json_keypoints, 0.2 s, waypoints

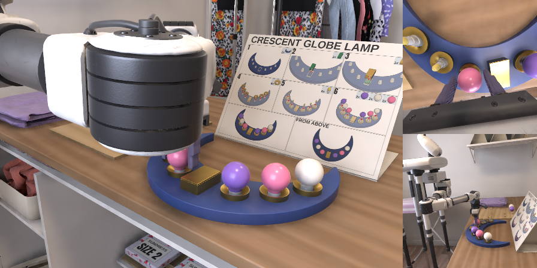R 531 -125 56, 0 0 -100, 2 -100 0, 60. Base. Camera 72 -578 337, 71 61 -34, 66 -75 1
{"arm": {"points": [530.7, -125.3, 176.2, 529.8, -85.3, 56.1, 531.5, -165.6, 56.2]}, "base": [0.0, 0.0, 0.000]}

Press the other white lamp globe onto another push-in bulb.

{"arm": {"points": [530.7, -125.4, 181.1, 529.8, -85.3, 61.1, 531.5, -165.6, 61.2]}, "base": [0.1, -0.1, 0.000]}
